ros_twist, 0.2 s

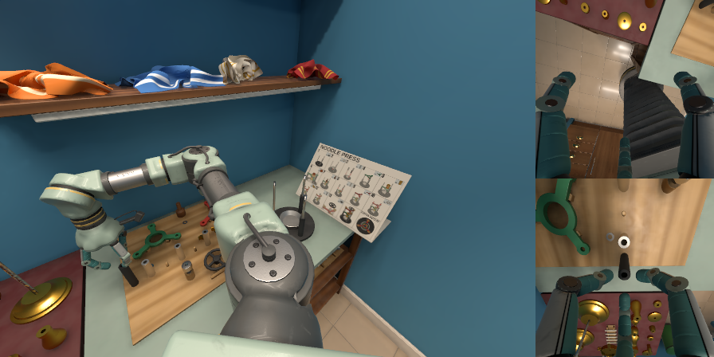R 496 -374 139, 0 0 -100, -25 97 0, 38, tips 0 -27 147, 23 14 147, -24 13 147. L 451 -29 325, 0 0 -100, 0 -100 0, 142, tips 0 82 147, 71 -41 147, -71 -41 147. Base. Head -84 32. Camera 36 -92 623, 9 -84 -53, -99 -10 0

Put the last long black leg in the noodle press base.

right_twist: {linear: {x: 0.001, y: 0.001, z: -0.075}, angular: {x: 0.00, y: 0.00, z: 0.00}}
right_gripper: {position: 0.038}
right_thumb: {thumb_x: 0.000, thumb_y: 0.000, thumb_z: 0.000}
right_index: {index_x: 0.000, index_y: 0.000, index_z: 0.000}
right_middle: {middle_x: 0.000, middle_y: 0.000, middle_z: 0.000}
left_twist: {linear: {x: 0.000, y: 0.000, z: 0.000}, angular: {x: 0.00, y: 0.00, z: 0.00}}
left_gripper: {position: 0.142}
left_thumb: {thumb_x: 0.000, thumb_y: 0.000, thumb_z: 0.000}
left_index: {index_x: 0.000, index_y: 0.000, index_z: 0.000}
left_middle: {middle_x: 0.000, middle_y: 0.000, middle_z: 0.000}
cmd_vel: {linear: {x: 0.000, y: 0.000}, angular: {z: 0.00}}
head: {pan: 0.00, tilt: 0.00}
